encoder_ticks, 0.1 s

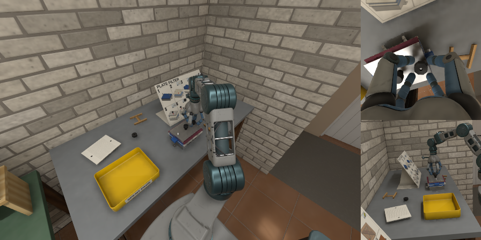R joints 84 -49 28 86 0 66 122, 432 -412 104, 0 0 -100, -92 -40 0, 48, tips 0 -33 157, 33 0 157, 0 34 157, -34 0 157. Torso joints 574. Base. Camera 1 105 704, 55 -51 -66, -69 -73 0
3006,1486,2371,3024,2046,2798,3431,48,0,-33,157,33,0,157,0,34,157,-34,0,157,574,0,0,2048

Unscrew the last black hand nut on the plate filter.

3007,1485,2370,3025,2046,2797,3431,42,0,-28,157,28,0,157,0,28,157,-29,0,157,575,0,0,2048
